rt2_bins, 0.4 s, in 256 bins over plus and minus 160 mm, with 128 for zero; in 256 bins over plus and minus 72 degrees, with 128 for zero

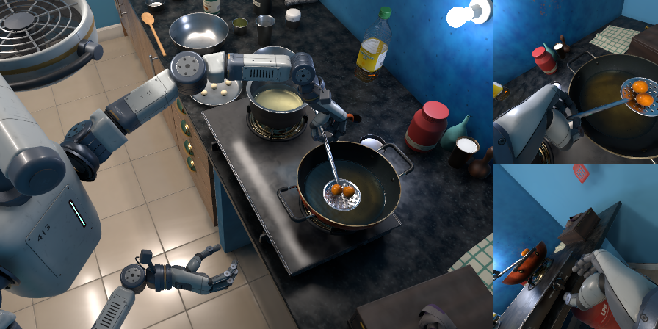R 383 150 75, 41 90 -15, 91 -41 -1, 45, tips 15 17 125, 21 77 125, 4 77 125, -13 77 121, -28 79 109. L 535 490 204, 1 -37 -93, -81 -55 21, 0, tips 18 -34 107, 19 -53 109, 6 -45 62, -10 -43 56, -22 -42 51. Camera 578 -249 1049, -20 57 -80, 94 35 1

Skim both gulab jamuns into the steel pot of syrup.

0 128 128 128 128 128 128 135 128 128 128 128 128 128 128 128 128 128 128 128 128 128 128 92 155 146 128 129 137 255 128 128 128 128 128 128 128 128 128 128 128 128 128 128 128
